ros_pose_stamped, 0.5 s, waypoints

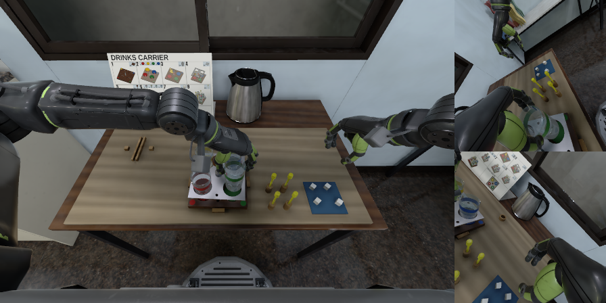R 390 -293 215, 0 0 -100, 97 25 0, 40, tips 15 19 124, 24 74 125, 6 75 125, -10 40 66, -21 39 60. L 359 -21 187, 0 0 -100, -26 97 0, 52, tips 15 -13 124, 24 -80 125, 6 -81 125, -10 -42 56, -22 -41 51. Base. Head 0 52. Camera 97 -2 586, 62 0 -78, 0 -100 0
right_pose: {position: {x: 0.3904, y: -0.2929, z: 0.2145}, orientation: {x: 0.612, y: 0.791, z: 0.002, w: 0.001}}
right_gripper: {position: 0.0400}
right_thumb: {thumb_x: 0.0149, thumb_y: 0.0192, thumb_z: 0.1240}
right_index: {index_x: 0.0241, index_y: 0.0738, index_z: 0.1251}
right_middle: {middle_x: 0.0059, middle_y: 0.0746, middle_z: 0.1253}
right_ring: {ring_x: -0.0098, ring_y: 0.0401, ring_z: 0.0658}
right_little: {little_x: -0.0211, little_y: 0.0388, little_z: 0.0596}
left_pose: {position: {x: 0.3590, y: -0.0214, z: 0.1867}, orientation: {x: 0.131, y: -0.991, z: -0.001, w: 0.001}}
left_gripper: {position: 0.0522}
left_thumb: {thumb_x: 0.0148, thumb_y: -0.0133, thumb_z: 0.1245}
left_index: {index_x: 0.0243, index_y: -0.0798, index_z: 0.1253}
left_middle: {middle_x: 0.0063, middle_y: -0.0812, middle_z: 0.1252}
left_ring: {ring_x: -0.0103, ring_y: -0.0418, ring_z: 0.0560}
left_little: {little_x: -0.0217, little_y: -0.0413, little_z: 0.0511}
base: {forward: 0.0000, left: 0.0000, turn_left: 0.000}
head: {pan: -0.001, tilt: 0.900}

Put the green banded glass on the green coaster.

right_pose: {position: {x: 0.3901, y: -0.2926, z: 0.2150}, orientation: {x: 0.613, y: 0.790, z: 0.002, w: 0.001}}
right_gripper: {position: 0.0402}
right_thumb: {thumb_x: 0.0148, thumb_y: 0.0191, thumb_z: 0.1238}
right_index: {index_x: 0.0242, index_y: 0.0738, index_z: 0.1251}
right_middle: {middle_x: 0.0057, middle_y: 0.0744, middle_z: 0.1240}
right_ring: {ring_x: -0.0099, ring_y: 0.0402, ring_z: 0.0653}
right_little: {little_x: -0.0215, little_y: 0.0398, little_z: 0.0582}
left_pose: {position: {x: 0.3590, y: -0.0214, z: 0.1787}, orientation: {x: 0.131, y: -0.991, z: 0.000, w: -0.002}}
left_gripper: {position: 0.0373}
left_thumb: {thumb_x: 0.0153, thumb_y: -0.0274, thumb_z: 0.1227}
left_index: {index_x: 0.0235, index_y: -0.0731, index_z: 0.1246}
left_middle: {middle_x: 0.0063, middle_y: -0.0733, middle_z: 0.1232}
left_ring: {ring_x: -0.0105, ring_y: -0.0420, ring_z: 0.0558}
left_little: {little_x: -0.0213, little_y: -0.0413, little_z: 0.0509}
base: {forward: 0.0003, left: -0.0007, turn_left: -0.001}
